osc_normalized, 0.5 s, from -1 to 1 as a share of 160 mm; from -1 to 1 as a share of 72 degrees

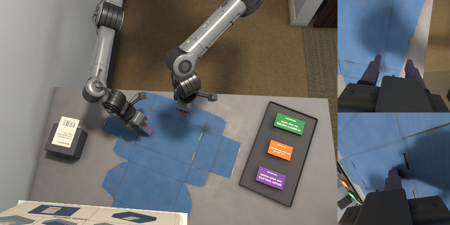R 721 -79 817, 22 54 -81, -29 -76 -58, 0. L 632 66 896, 1 0 -100, -98 20 -1, 56. Base. Camera 1014 114 1903, -33 -11 -94, -16 99 -6

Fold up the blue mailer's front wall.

[0.003, -0.001, -0.026, 0.000, 0.000, 0.000, 1.00, -0.321, -0.213, -0.152, 0.000, 0.005, -0.010, 0.67, 0.000, 0.000, 0.000]
